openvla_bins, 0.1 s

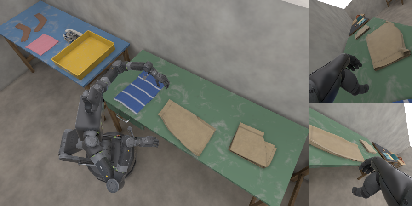R -23 295 1600, 28 48 83, 93 -34 -12, 57, tips 15 11 124, 21 83 125, 4 83 125, -12 84 122, -27 86 109. L 72 -141 1909, 24 62 74, -84 -25 48, 58, tips 15 -10 124, 21 -83 125, 4 -83 125, -13 -84 121, -28 -86 110. Base. Camera 2458, -6 -55 -83

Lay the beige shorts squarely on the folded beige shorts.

129 116 136 128 129 130 152 128 128 128 128 128 128 128 128 128 128 128 128 128 128 128 132 132 129 129 130 133 155 128 128 128 128 128 128 128 128 128 128 128 128 128 128 128 128 128 128
